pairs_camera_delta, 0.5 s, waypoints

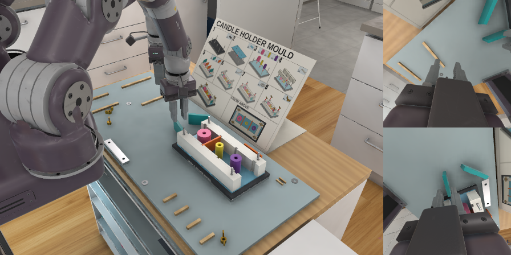R -38 -36 1039, 0 80 60, 93 -23 30, 22. L -101 -165 1137, 0 80 60, -14 60 -79, 36. Base. Camera 687, 0 -80 -61

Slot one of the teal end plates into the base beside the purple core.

R: position x=-2 y=+7 z=+9 rotation rx=+0.4 ry=-2.0 rz=-1.5 | L: position x=+0 y=+0 z=+0 | base forward=+0 left=+0 turn_left=+0.0
